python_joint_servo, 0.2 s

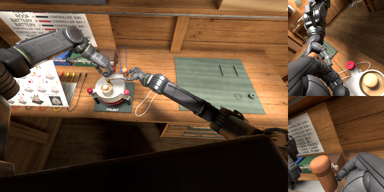R joints 26 27 -51 100 16 -31 93, 541 19 1053, 16 85 -50, 98 -18 0, 9, tips 13 25 104, 13 55 105, 5 38 52, -9 36 47, -18 35 43. L joints 82 29 -100 61 129 -71 -90, 559 121 1075, 0 1 -100, 35 94 0, 21, tips 12 -23 105, 20 -57 106, 5 -56 105, -8 -35 47, -18 -35 43. Torso joints 915. Base. Camera 122 -11 1568, 49 -7 -87, -15 -99 0
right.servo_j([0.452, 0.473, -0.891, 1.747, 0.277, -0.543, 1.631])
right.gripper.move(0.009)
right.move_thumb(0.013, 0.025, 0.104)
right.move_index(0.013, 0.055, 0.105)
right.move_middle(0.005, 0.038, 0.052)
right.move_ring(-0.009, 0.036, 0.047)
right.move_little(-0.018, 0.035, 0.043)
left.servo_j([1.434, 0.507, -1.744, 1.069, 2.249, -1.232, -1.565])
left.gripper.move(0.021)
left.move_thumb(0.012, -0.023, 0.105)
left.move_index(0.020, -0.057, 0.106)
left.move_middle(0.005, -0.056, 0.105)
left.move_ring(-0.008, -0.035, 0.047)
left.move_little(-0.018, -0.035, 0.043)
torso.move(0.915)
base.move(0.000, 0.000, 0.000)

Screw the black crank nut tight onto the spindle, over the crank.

right.servo_j([0.453, 0.474, -0.890, 1.749, 0.277, -0.545, 1.632])
right.gripper.move(0.000)
right.move_thumb(0.017, 0.055, 0.090)
right.move_index(0.019, 0.025, 0.090)
right.move_middle(0.005, 0.037, 0.053)
right.move_ring(-0.009, 0.035, 0.047)
left.servo_j([1.509, 0.680, -1.860, 1.413, 2.103, -0.774, -0.939])
left.gripper.move(0.024)
left.move_thumb(0.013, -0.022, 0.105)
left.move_index(0.020, -0.059, 0.106)
left.move_middle(0.005, -0.058, 0.105)
